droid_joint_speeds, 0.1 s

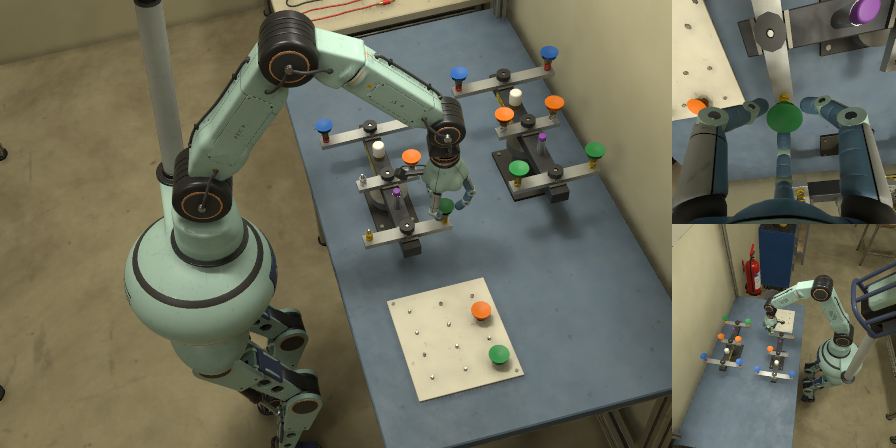R joints 9 22 106 2 45 -60, 459 -73 154, 0 1 -100, 65 76 1, 43, tips 0 -29 146, 26 15 147, -26 15 147. Torso joints 287. Base. Camera 95 -1209 1597, 7 62 -78, 97 -23 -9

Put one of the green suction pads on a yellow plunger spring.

[0.00, 0.00, 0.00, 0.00, 0.00, 0.00, 0.67, 0.000, 0.000, 0.000, 0.000, 0.000, 0.000, 0.000, 0.000, 0.000, 0.000, 0.000, 0.000, 0.00]
